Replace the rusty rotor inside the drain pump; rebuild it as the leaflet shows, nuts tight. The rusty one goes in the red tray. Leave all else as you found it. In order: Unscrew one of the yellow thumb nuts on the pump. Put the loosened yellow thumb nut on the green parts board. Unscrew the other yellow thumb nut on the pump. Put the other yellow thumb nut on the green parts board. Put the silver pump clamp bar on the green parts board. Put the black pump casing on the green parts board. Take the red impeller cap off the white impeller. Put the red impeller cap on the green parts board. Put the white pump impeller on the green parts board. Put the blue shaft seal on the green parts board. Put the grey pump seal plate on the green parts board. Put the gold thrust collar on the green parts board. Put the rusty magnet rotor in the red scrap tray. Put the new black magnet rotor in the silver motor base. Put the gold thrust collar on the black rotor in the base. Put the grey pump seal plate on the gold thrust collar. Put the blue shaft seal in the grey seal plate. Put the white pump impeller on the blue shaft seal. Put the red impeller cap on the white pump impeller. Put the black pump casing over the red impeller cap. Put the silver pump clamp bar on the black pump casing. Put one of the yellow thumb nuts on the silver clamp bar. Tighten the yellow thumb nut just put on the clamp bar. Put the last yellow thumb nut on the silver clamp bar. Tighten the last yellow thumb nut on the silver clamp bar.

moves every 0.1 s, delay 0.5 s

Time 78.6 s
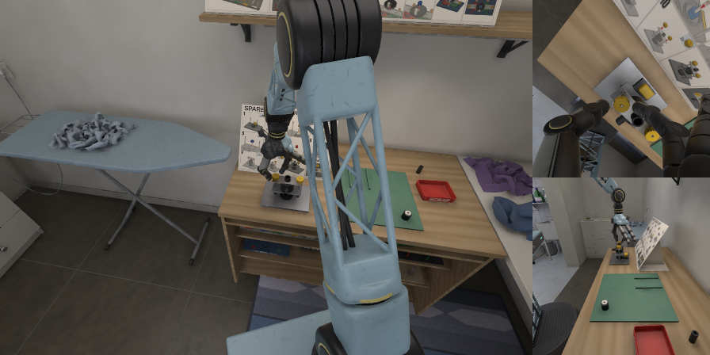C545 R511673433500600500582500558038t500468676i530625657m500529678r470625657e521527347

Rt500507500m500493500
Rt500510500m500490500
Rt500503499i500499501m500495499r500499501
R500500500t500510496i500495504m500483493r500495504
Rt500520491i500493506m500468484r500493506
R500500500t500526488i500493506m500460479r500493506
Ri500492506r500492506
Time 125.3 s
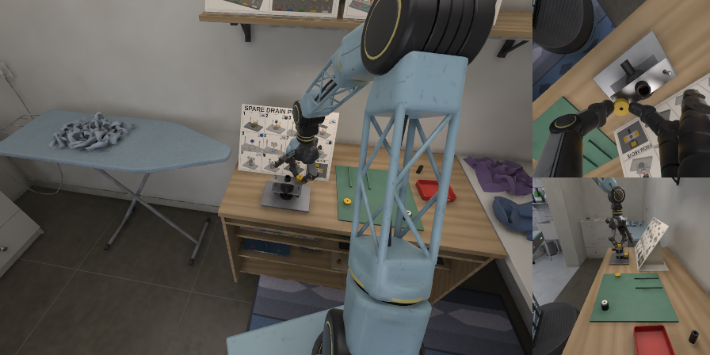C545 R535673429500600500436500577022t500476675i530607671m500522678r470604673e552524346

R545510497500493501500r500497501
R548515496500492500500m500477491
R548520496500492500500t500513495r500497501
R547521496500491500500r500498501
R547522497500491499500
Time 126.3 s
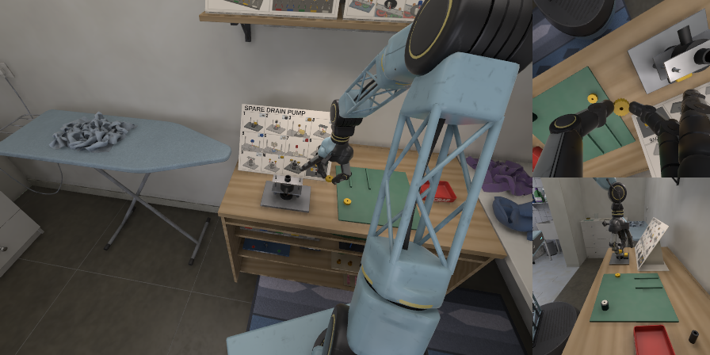C545 R563672427499600500424500564023t500476675i530607671m500522678r470596676e568524343

R533525498500494499500
R524523498500495500500
R514519499
R505515500501499499500
R500512499
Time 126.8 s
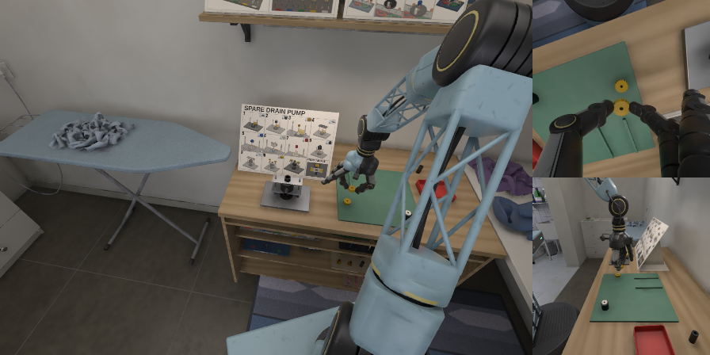C545 R590686425499600500413499549023t500476675i530607671m500522678r470595676e583532347

R499508499
R500504500500500500500
hold
hold
R500500500t500507498m500489496
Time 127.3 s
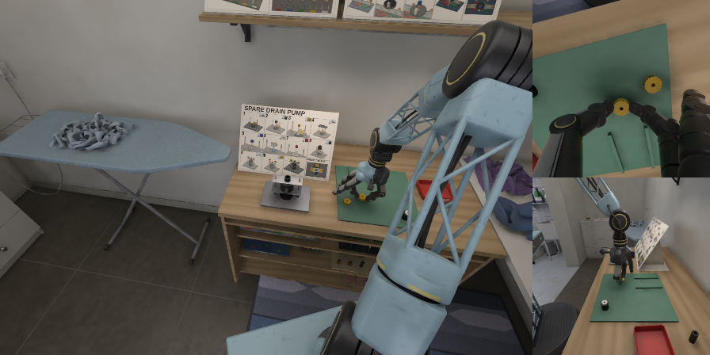C545 R601697424499600499409500542023t500476675i530607671m500522678r470595676e591540351

R500499500t500500501m500499500
Rt500499500m500501500
hold
Rt500499499m500500499
R500499500m500500499
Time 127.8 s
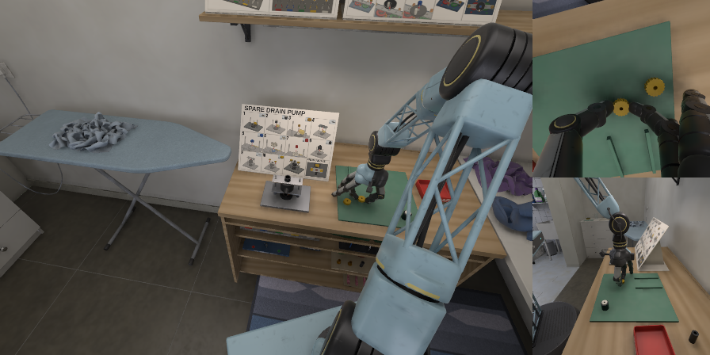C545 R601700424500600500409500542023t500476675i530607671m500522678r470595676e591541352

R500494500t500495500i500501499m500505500r500502499
R500486500t500490500i500508494m500510500r500516492
R500476500t500488500i500511492m500512500r500519489
R497469500500499500500t500488500i500511492m500512500r500516490
R487464501500498500500t500488500i500507495m500511500r500512491
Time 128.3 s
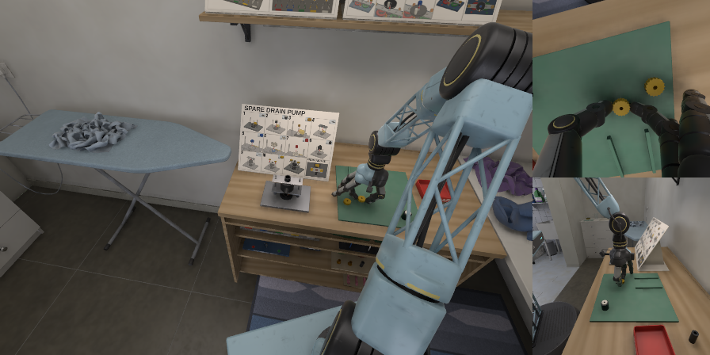C545 R601699424500600500409500542028t500473675i530607671m500524678r470595676e591540352

R475462502500497500500t500488500i500509492m500511500r500512491
R464466503500496500500t500487500i500505495m500511500r500509492
R457472504499496500500t500487500i500505496m500511500r500506495
R453477505499496500500t500487500i500505496m500512500
R451480504499495500500t500488500m500512500r500504496
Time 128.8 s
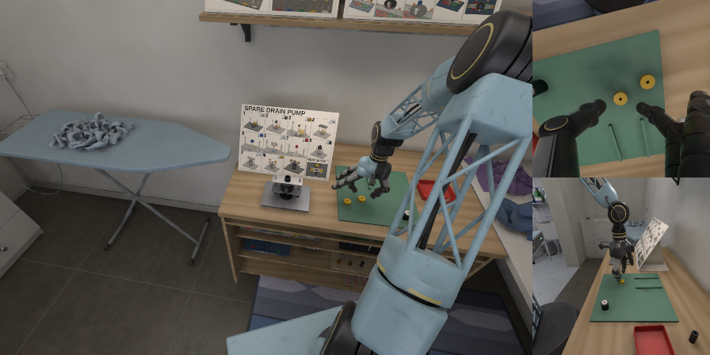C545 R600688424500600500409500541054t500461675i530616664m500538678r470613666e589535347

R449483504500495501500t500488500i500505496m500512500r500502498e483492497
R449486504500495501500t500488500m500511500
R449487505500495500500t500487500m500511500r500503497
R448488505500495500500t500487500i500502498m500511500r500503497
R448490505500496500500t500489500m500510500
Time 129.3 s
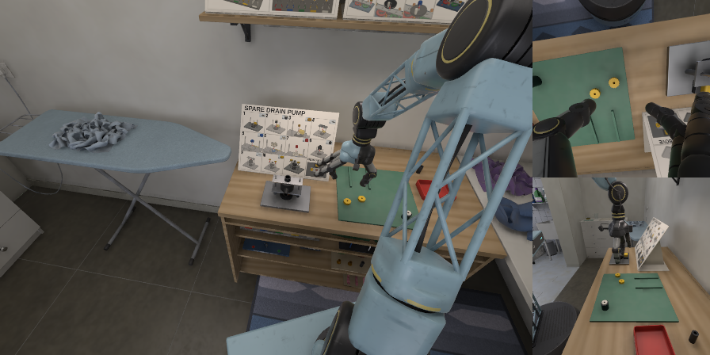C545 R582673426500600500406500535084t500445676i530620661m500553678r470623659e578526341

R449492504500496501500
R449494504500495501500t500497500
R452497504500496500500
R459504504499497500500
R467509503500497501500
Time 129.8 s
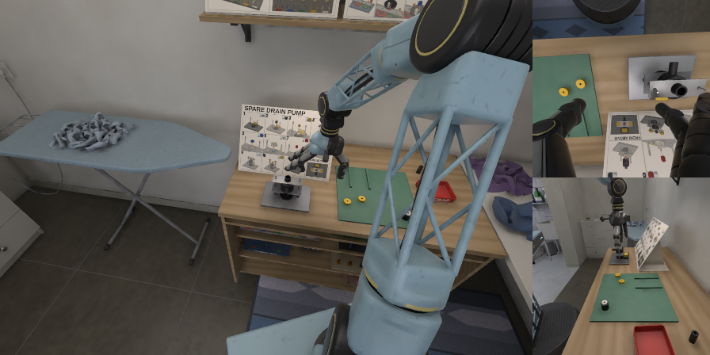C545 R552665428501600500403500526123t500425676i530623659m500572678r470623659e567523340

R480512502500498501500
R491511500
R497507500
hold
hold
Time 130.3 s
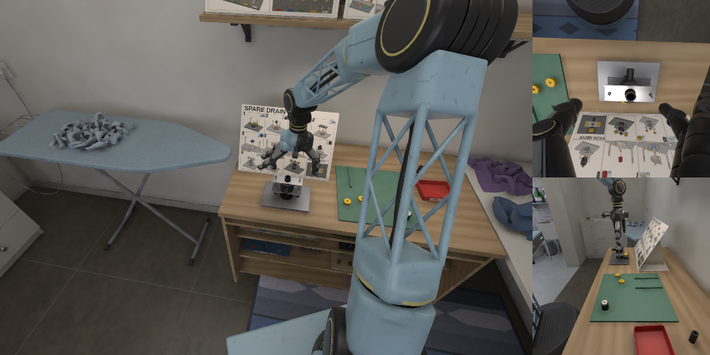C545 R527664430501600500402501519132t500421676i530623659m500576678r470622659e557523344

R501504500
R501510500
R501515500500499500500
R500517499
R500516499
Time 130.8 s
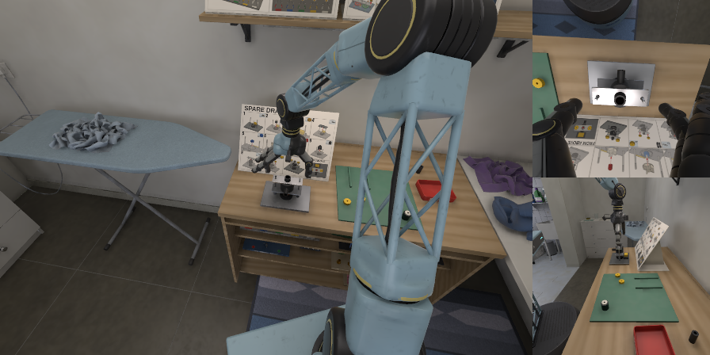C545 R523668431500600500402500518132t500421676i530623659m500576678r470622659e555526348

R500513500
R500510500
R500507500
R500504500
hold
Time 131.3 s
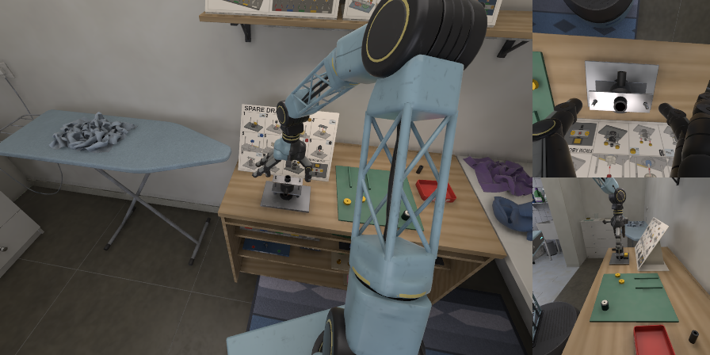C545 R523675431500600500401500517132t500421676i530623659m500576678r470622659e555528351

hold
hold
Rt500506500i500502498m500497500r500502498
Rt500509500m500494500
Rt500511500m500491500
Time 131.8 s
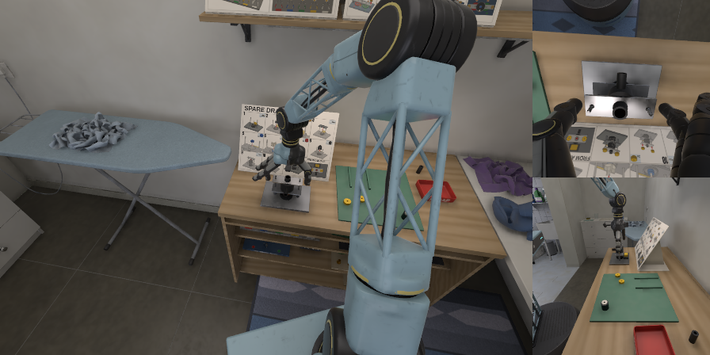C545 R523679431500600500401500517132t500421676i530623659m500576678r470622659e555530353

Rt500503500m500499500r500503497
Rt500501501i500501499m500495501r500502498
Rt500506502i500498502m500487502r500499501
Rt500513502i500494505m500477502r500495504
Rt500514502i500492506r500493506
Rt500517501i500492506m500478500r500492506
Ri500494504r500493505
R500498500i500498501m500477499r500495503
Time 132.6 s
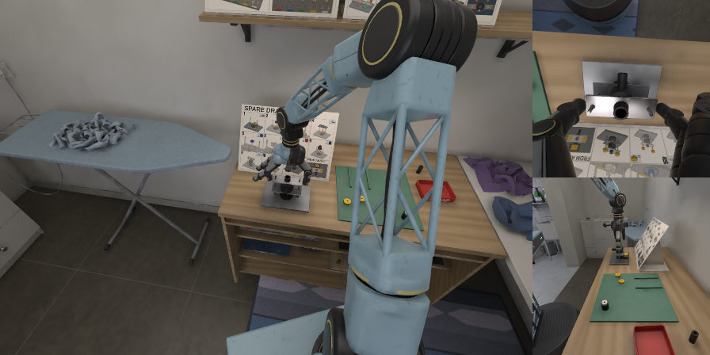C545 R523679431500600500401500517119t500428676i530622660m500570678r470621661e555530353

R500495500m500477500
R500490500
R500485500
R500484500
R500486500i500504497r500505497
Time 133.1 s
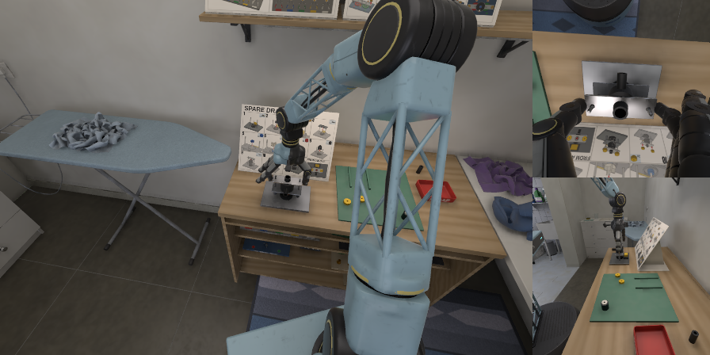C545 R523679431500600500401500517114t500429677i530608670m500567679r470610669e555530353

R500491500
R500495500
hold
hold
hold
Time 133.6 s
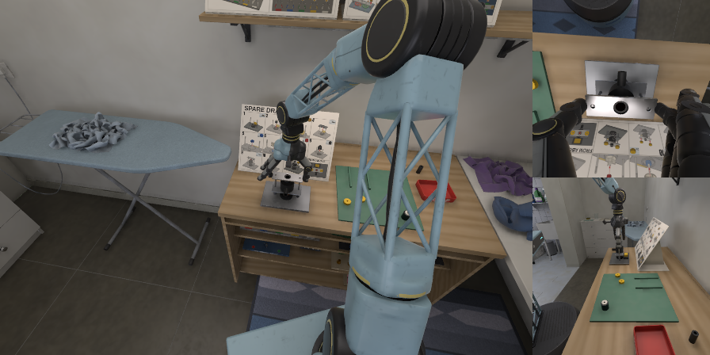C545 R523673431500600500401500517114t500430677i530603673m500567679r470603674e555528350

R501496500500504500500
R503493500500508500500
R507491499500513500500
R511492499500517500500
R515494499500518500500
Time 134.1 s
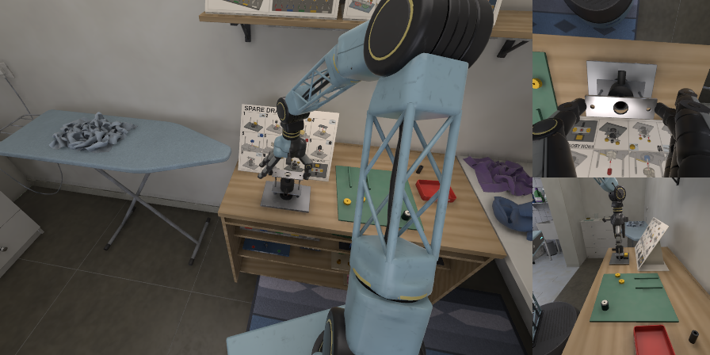C545 R523671431500600500401500517114t500429677i530601674m500567679r470607671e555527349

R517497498500518500500
R519500498500518500500
R520501498500518500500
R520503498500518500500
R520504498500518499500
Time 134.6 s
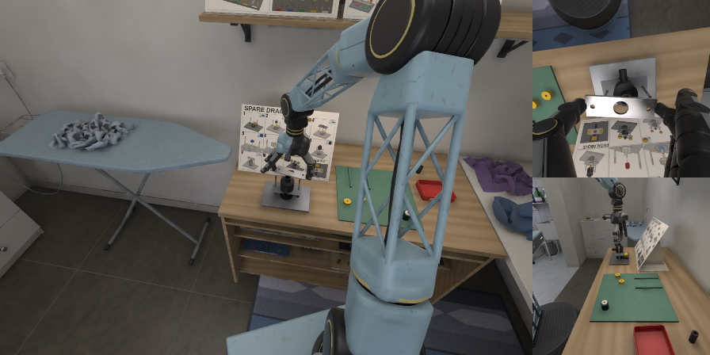C545 R527667430500600500407500538114t500430677i530601674m500567679r470607671e554525346

R519504498500518499500e504500500
R519504498500518500500e505500500
R520505498500519500500
R519505498500519500500
R519506498500518500500
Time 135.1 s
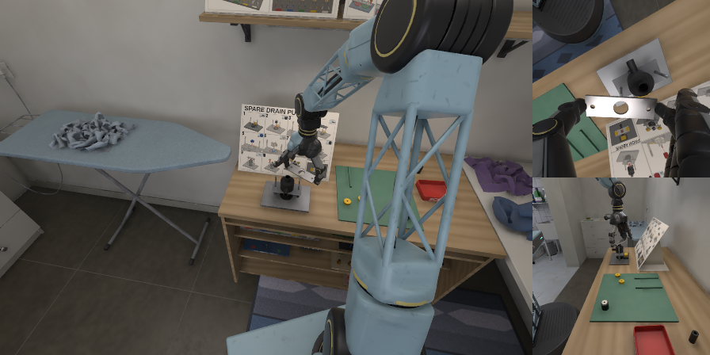C545 R537668429500600500425500567114t500430677i530601674m500567679r470607671e554523344

R521506498500518500500
R519506498500518500500
R519506498500518499500
R519507498500518499500
R519507498500518500500
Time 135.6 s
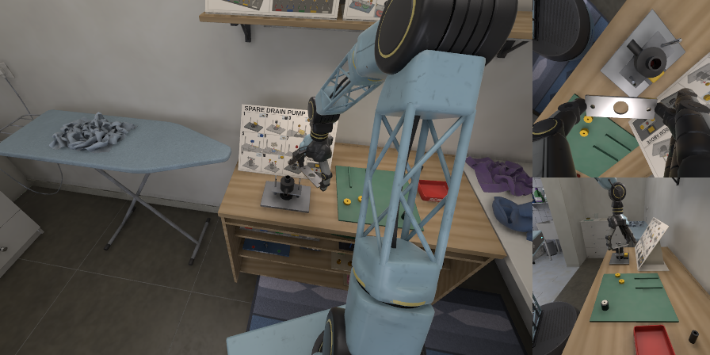C545 R546670428500600500450500587114t500430677i530601674m500567679r470607671e556523344

R520507498500518500500
R520506498500518500500
R519507499500518500500
R519507499500519499500
R518507499500519499500
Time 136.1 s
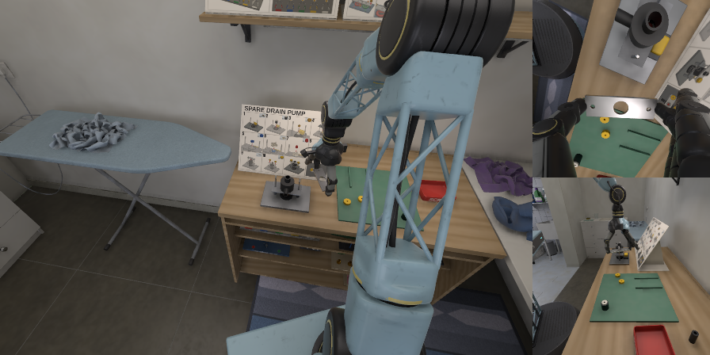C545 R558674428500600500485500599114t500430677i530601674m500567679r470607671e556524345

R518507499500518500500
R519507500500518500500
R520507501500518500500
R518507501501518500500
R518507501501518499500
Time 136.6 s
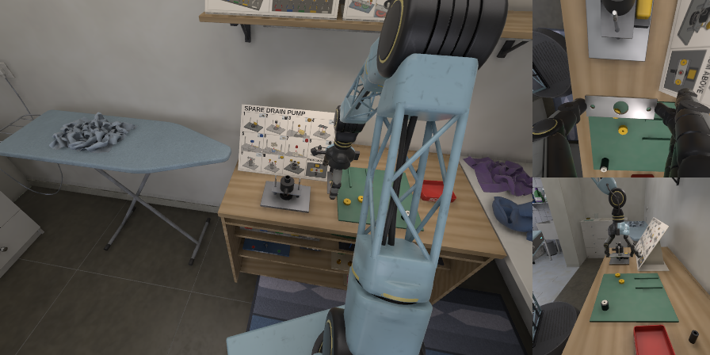C545 R567678427500600500517500599114t500430677i530601674m500567679r470607671e557526347

R519507502500518499500
R518507503500518500500
R518508503500518500500
R518508503500518500500
R517508505500518500500
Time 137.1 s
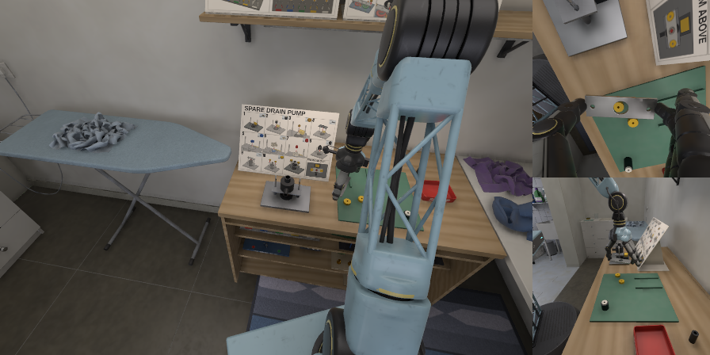C545 R578682427500600500552500585114t500430677i530601674m500567679r470607671e558528350

R517507507500519499500
R517507507500519499500
R516508508501518500500
R516508509501518500500
R516508511500518499500
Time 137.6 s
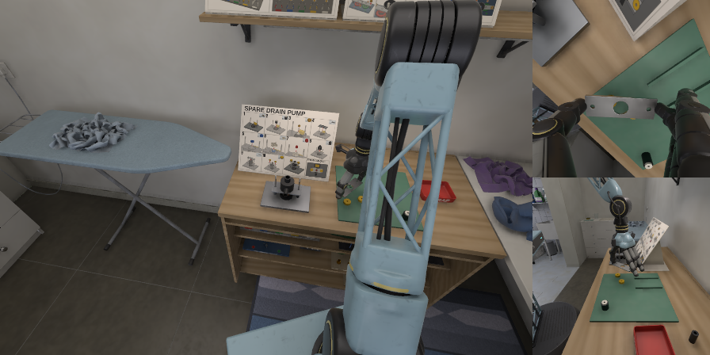C545 R588686429500600500578500563114t500430677i530601674m500567679r470607671e559532355

R514507513500518499500
R514508514500518500500
R513507516501518500500
R511507519501518499500
R508507521500518499500
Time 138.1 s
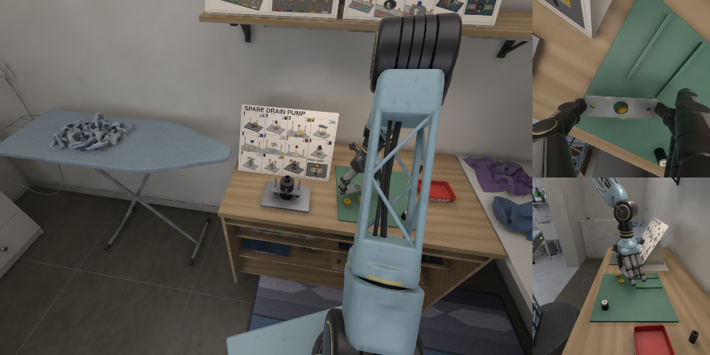C545 R597691433500600500595500532114t500430677i530601674m500567679r470607671e560538361

R507507520500516500500
R505509514501510500500
R502509507501505500500
R500509502
R500508500
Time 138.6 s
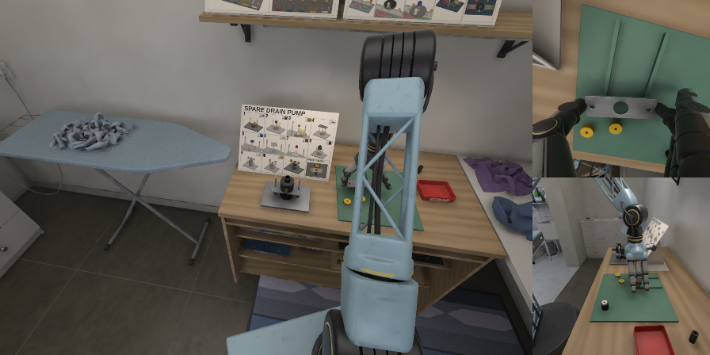C545 R603694442500600500600500498114t500430677i530601674m500567679r470607671e559546369

hold
hold
hold
R500502500t500512501i500509494
Rt500510502i500510494m500483502r500503498
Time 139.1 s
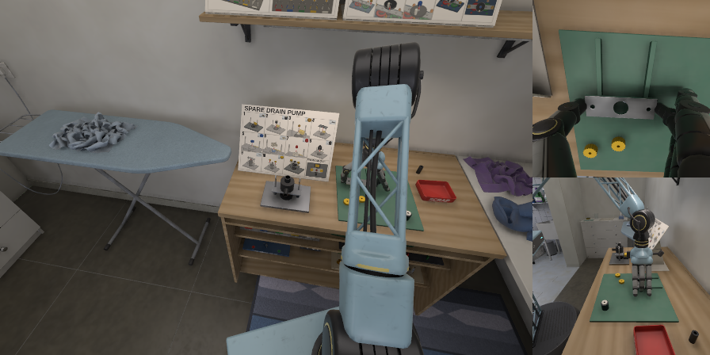C545 R605699447500600500599500485114t500430677i530601674m500567679r470607671e559553374

Rt500497503i500508495m500498503r500509494
Rt500489502i500514490m500513502
Rt500482499i500517486m500519500r500513489
Rt500486498
Ri500510491m500516497r500510492
Rt500495499i500509492m500509497
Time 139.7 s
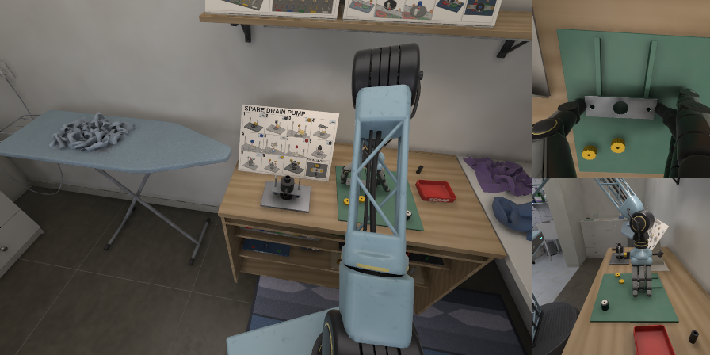C545 R605700447500600500599500485114t500429677i530604673m500567679r470608670e559553375

Rt500496499m500508497
R500499500t500500499i500504496m500502499
R500495500t500505499i500502498m500495500
R499490500t500509499m500490500
R500484500t500510499m500489500e500491493
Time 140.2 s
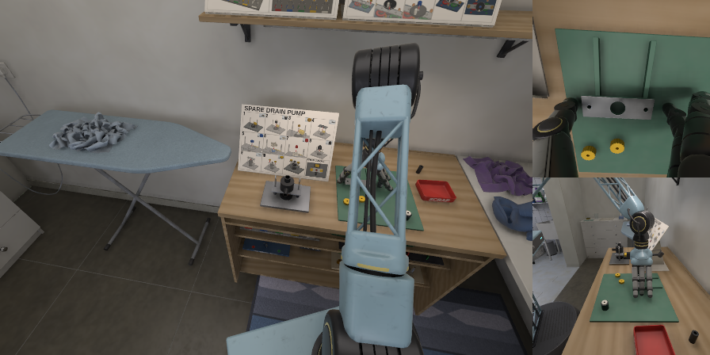C545 R605700447500600500599500485149t500413677i530619662m500585680r470618663e559553375

R500480499t500509500m500490500e500489491
R498482495500498500500t500507500m500490500
R495487490500495500500t500506500m500489500
R489488486499491500500t500505499m500489500
R483487484499488500500t500506499m500489500
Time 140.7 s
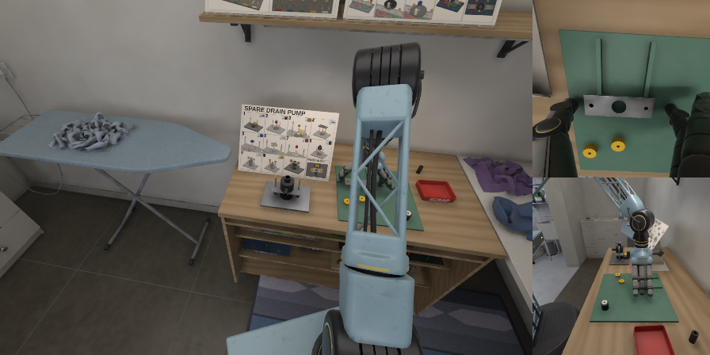C545 R605698447500600500599500485146t500416677i530621660m500585678r470622659e559552374

R476487485500486500500t500507500m500489500
R473487487500485500500t500507500m500489500
R472488489499484500500t500508500m500488500
R472489492499484500500t500508500m500488500
R471489494500485501500t500509500m500488495
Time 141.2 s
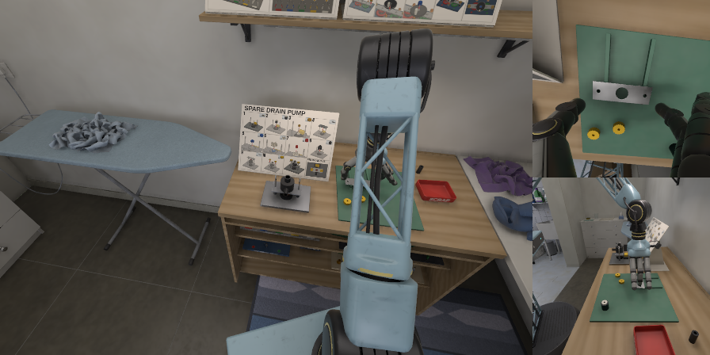C545 R603690443500600500600500492118t500427676i530622660m500568678r470622659e558545368

R470490494500485501500t500509500m500489490
R471490495499485500500t500509500m500489486
R471491496499484500500t500509500m500490487
R471490497500484500500t500509498m500490492
R472491497500485501500t500510492m500490496
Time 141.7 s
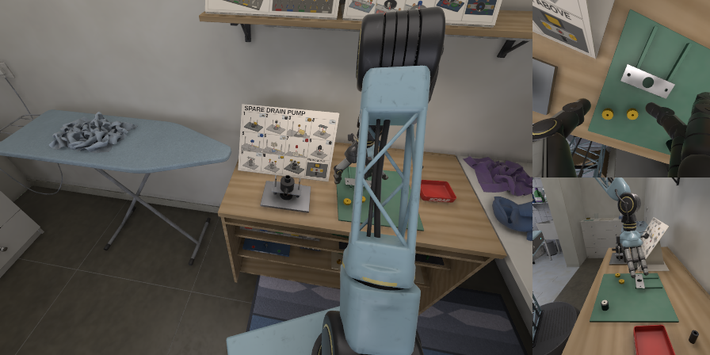C545 R589683437501600500598499520091t500437676i530622660m500551678r470622659e553535360

R471491497499485501500t500511487m500494499
R471491498499485500500t500511484m500496499
R470491498500484500500t500510489
R470492498500485500500t500509494m500499500
R471492498500485500500t500507498
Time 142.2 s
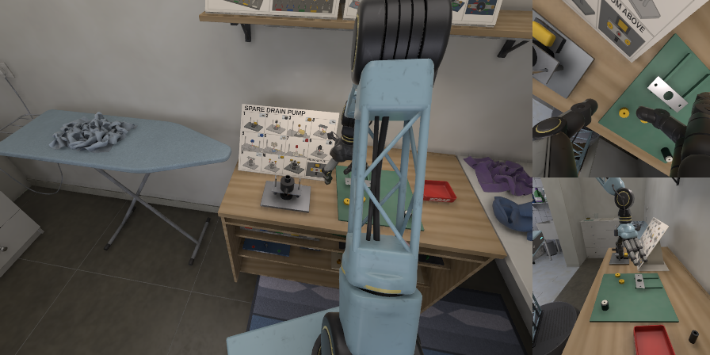C545 R573678434500600501588499548060t500449676i530622660m500532661r470622659e548530353

R470492498500485500500t500504501
R470492498500484501500t500496503i500502498m500494498r500501499
R470492499500484501500t500503500i500504496m500499500r500503497
R469493499499485500500m500501500
R468493498499485500500
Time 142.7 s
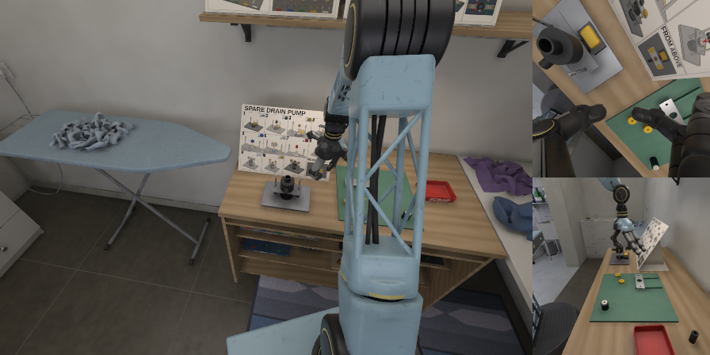C545 R558673433500600500571500571036t500466658i530622660m500526660r470622659e544526349

R468494498500485500500
R469495498500485501500t500501500
R472498498500487500500
R477501499500489500500
R485503499500491500500
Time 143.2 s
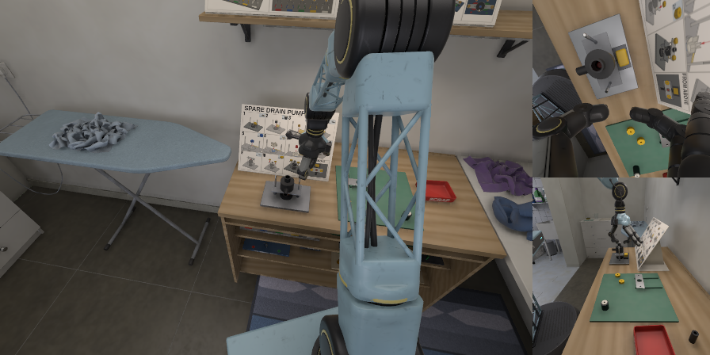C545 R541669432500600500547500588030t500470658i530621660m500524660r470622659e540524345

R491505500500494501500
R496504500500497501500
hold
hold
R500506500
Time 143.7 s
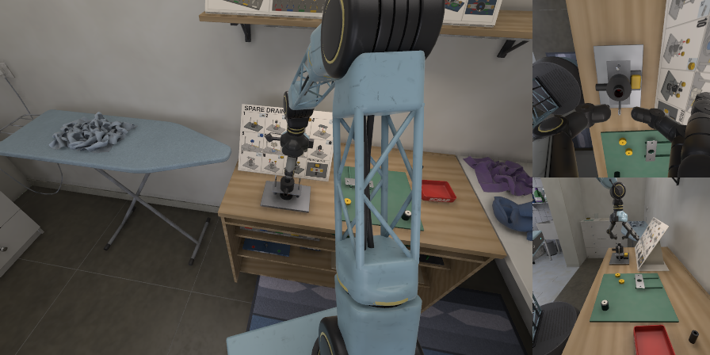C545 R526667431500600500523500597030t500472658i530621660m500525660r470622659e536523344

R500512500
R500515500
R500514500500499500500
R500512499
R500510499
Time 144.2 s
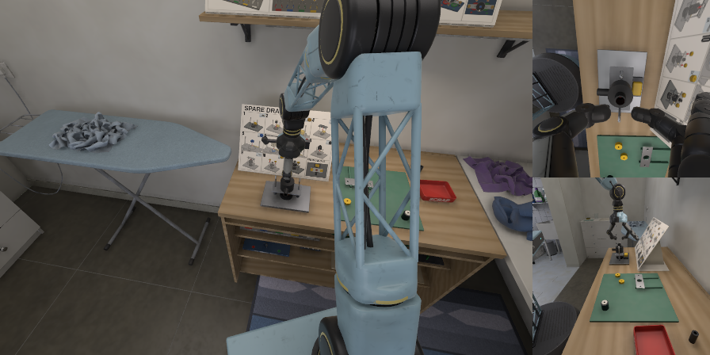C545 R523669431500600500518500598030t500472658i530621660m500525660r470622659e536524345

R500505500
hold
hold
hold
Rt500503500i500503497m500497500r500503498
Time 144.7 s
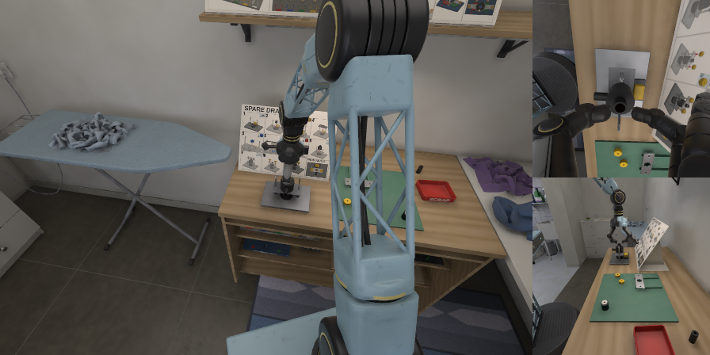C545 R523676431500600500517500599030t500472658i530621660m500525660r470622659e535526349

Rt500505500m500495500
hold
Rt500504500m500495500
Rt500503500m500495500
Rt500503500m500495500
Rt500499499m500495500
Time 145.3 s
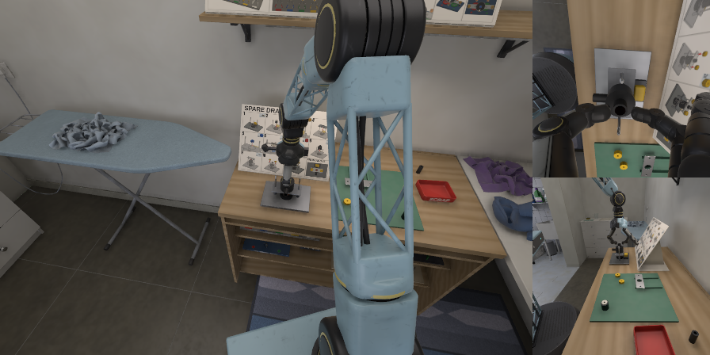C545 R523677431500600500517500599030t500472658i530621660m500525660r470622659e535527350

Rt500500499m500498499r500500501
Rt500502498i500502498m500496498r500496504
Rt500505498i500500499m500496498r500493506
Ri500499500r500495504
Ri500500499m500495498r500497502
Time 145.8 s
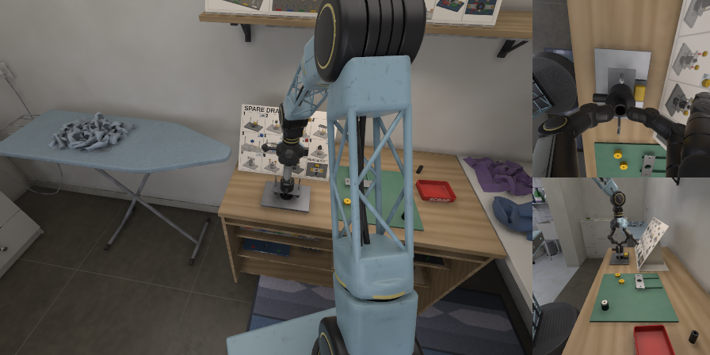C545 R523677431500600500517500599017t500478658i530620661m500518660r470624657e535527350

R500498500t500505498i500501499m500494497r500495503
R500494500i500502499m500493497r500493505
R500487500t500506497i500502499m500492496r500492506
R500479500
R500474500t500507497i500499501m500490495r500493505
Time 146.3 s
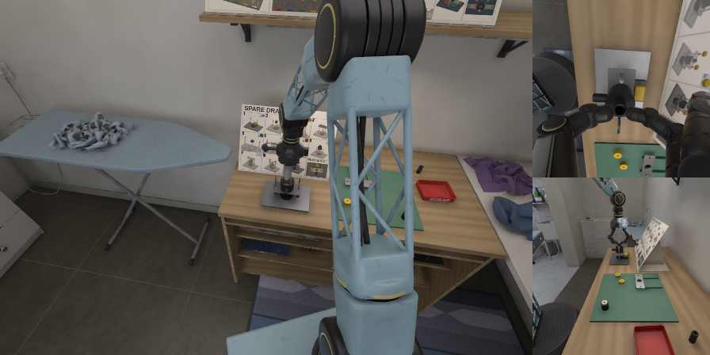C545 R523677431500600500517500599016t500477658i530616664m500517660r470619662e535527350

R500470500i500498501m500489495
R500473500
R500479500t500508496i500498501m500488494r500497502
R500488500t500509495i500493504m500487493r500497502
R500495500t500510495i500492505m500486493r500497502
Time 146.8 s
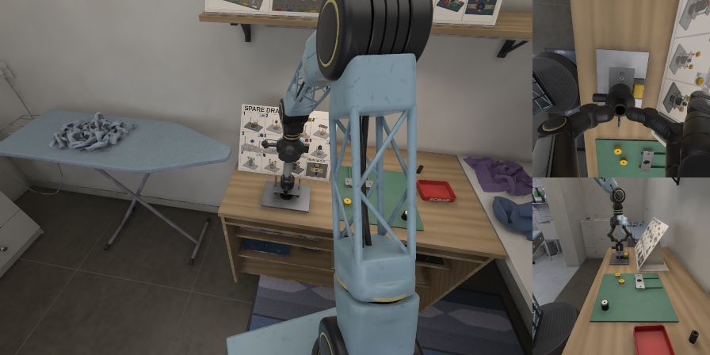C545 R523673431500600500517500599016t500478658i530615665m500517660r470611667e536525347

R500498500i500492505r500497501
Ri500492504
Ri500494503r500498501
R501497500i500495503r500495502
R504493500500499500500i500495502
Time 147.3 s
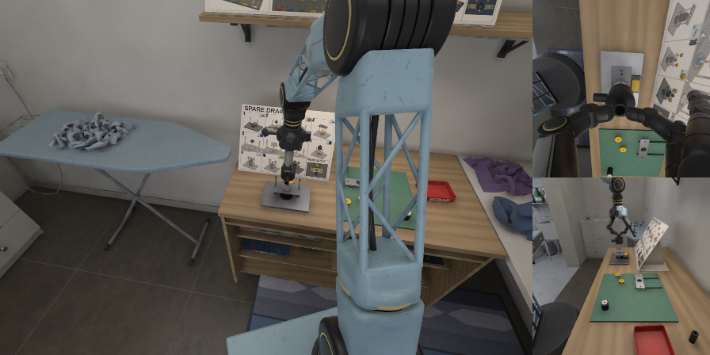C545 R523660431500600500517500599015t500478659i530610668m500516660r470605672e536520340

R512490501500497500500
R523491501500496500500r500497501
R534496502500494500500
R544501502500493500500
R550505502500492500500
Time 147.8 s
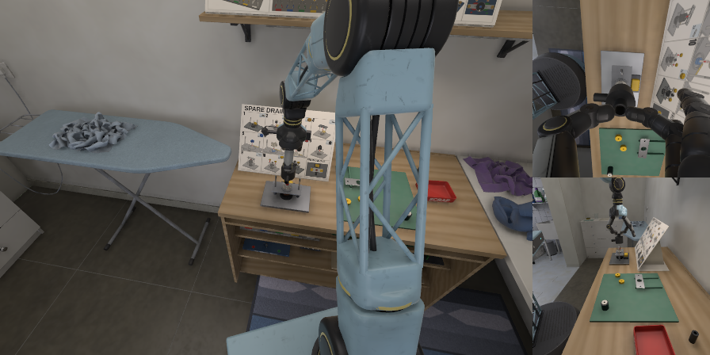C545 R523659431500600500517500599015t500478659i530599674m500516660r470600674e536520340

R552508502500491500500e526504506
R552509502500490500500
R552511503500490500500
R552512503500490499500
R552513503500489499500
